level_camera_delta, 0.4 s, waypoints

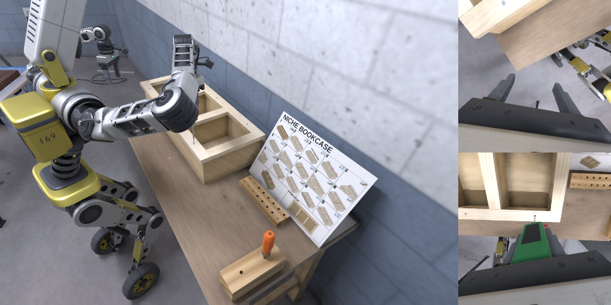R -134 476 792, 0 100 0, 73 0 -68, 42. L -561 556 1174, -3 100 -4, -15 -5 -99, 78. Base. Camera 810, 0 66 75, 100 -1 0

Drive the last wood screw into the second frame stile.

R500512500500500500490 L500500500 B500500500
